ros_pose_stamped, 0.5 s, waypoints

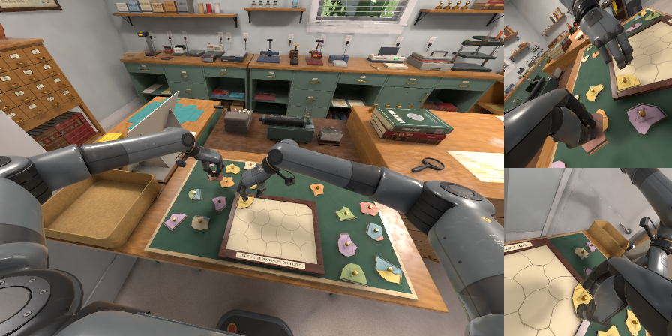R 507 72 913, -1 3 -100, -26 97 3, 27, tips 17 25 124, 26 69 124, 6 68 124, -13 40 66. L 595 246 913, 0 1 -100, -48 88 1, 1, tips 16 -38 124, 24 -55 125, 6 -57 125, -14 -43 57. Base. Camera 130 13 1441, 70 11 -71, 15 -99 0
right_pose: {position: {x: 0.5073, y: 0.0725, z: 0.9133}, orientation: {x: 0.129, y: -0.992, z: -0.014, w: 0.001}}
right_gripper: {position: 0.0273}
right_thumb: {thumb_x: 0.0168, thumb_y: 0.0247, thumb_z: 0.1236}
right_index: {index_x: 0.0255, index_y: 0.0688, index_z: 0.1243}
right_middle: {middle_x: 0.0056, middle_y: 0.0681, middle_z: 0.1243}
right_ring: {ring_x: -0.0131, ring_y: 0.0400, ring_z: 0.0659}
left_pose: {position: {x: 0.5948, y: 0.2461, z: 0.9134}, orientation: {x: 0.246, y: -0.969, z: -0.006, w: 0.001}}
left_gripper: {position: 0.0015}
left_thumb: {thumb_x: 0.0158, thumb_y: -0.0376, thumb_z: 0.1240}
left_index: {index_x: 0.0241, index_y: -0.0545, index_z: 0.1255}
left_middle: {middle_x: 0.0056, middle_y: -0.0567, middle_z: 0.1246}
left_ring: {ring_x: -0.0136, ring_y: -0.0429, ring_z: 0.0566}
base: {forward: 0.0000, left: 0.0000, turn_left: 0.000}

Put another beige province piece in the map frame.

right_pose: {position: {x: 0.4628, y: -0.0566, z: 0.9166}, orientation: {x: 0.377, y: -0.926, z: -0.006, w: 0.002}}
right_gripper: {position: 0.0275}
right_thumb: {thumb_x: 0.0167, thumb_y: 0.0240, thumb_z: 0.1236}
right_index: {index_x: 0.0257, index_y: 0.0689, index_z: 0.1243}
right_middle: {middle_x: 0.0056, middle_y: 0.0682, middle_z: 0.1243}
right_ring: {ring_x: -0.0133, ring_y: 0.0399, ring_z: 0.0661}
left_pose: {position: {x: 0.5584, y: 0.1589, z: 0.9133}, orientation: {x: -0.219, y: -0.976, z: -0.004, w: 0.004}}
left_gripper: {position: 0.0000}
left_thumb: {thumb_x: 0.0179, thumb_y: -0.0512, thumb_z: 0.1191}
left_index: {index_x: 0.0231, index_y: -0.0456, index_z: 0.1225}
left_middle: {middle_x: 0.0056, middle_y: -0.0507, middle_z: 0.1216}
left_ring: {ring_x: -0.0135, ring_y: -0.0431, ring_z: 0.0566}
